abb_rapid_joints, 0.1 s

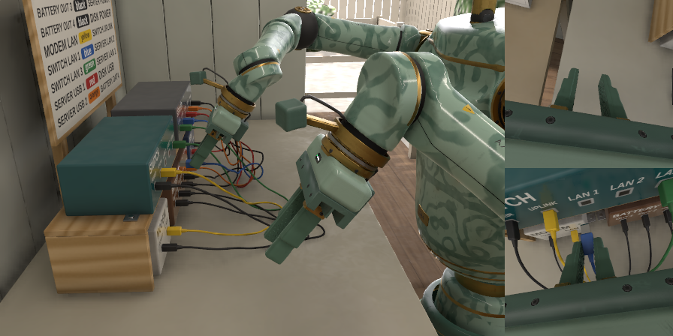R joints 114 8 -102 86 -137 87 -122, 614 12 990, 57 1 -82, 1 -100 -1, 15. L joints 34 73 3 127 107 -112 71, 481 402 1042, 58 0 -81, 1 -100 0, 29. Torso joints 258. Base. Camera 506 859 1324, 0 -92 -39, -100 1 -2
T_ROB_R: MoveAbsJ [114.1,8.5,-102.3,86.4,-136.9,87.2,-122.1], vmax, fine, tool0;
T_ROB_R: g_MoveTo 14.7;
T_ROB_L: MoveAbsJ [34.0,72.9,2.6,126.6,106.6,-111.6,70.7], vmax, fine, tool0;
T_ROB_L: g_MoveTo 28.7;
Set_torso [258.1];
Set_base [0.0,0.0,0.0];

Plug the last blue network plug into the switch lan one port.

T_ROB_R: MoveAbsJ [113.9,8.9,-102.3,84.0,-135.9,86.0,-124.2], vmax, fine, tool0;
T_ROB_R: g_MoveTo 0.0;
T_ROB_L: MoveAbsJ [33.9,72.9,2.7,126.6,106.6,-111.6,70.7], vmax, fine, tool0;
Set_base [0.2,0.0,0.0];
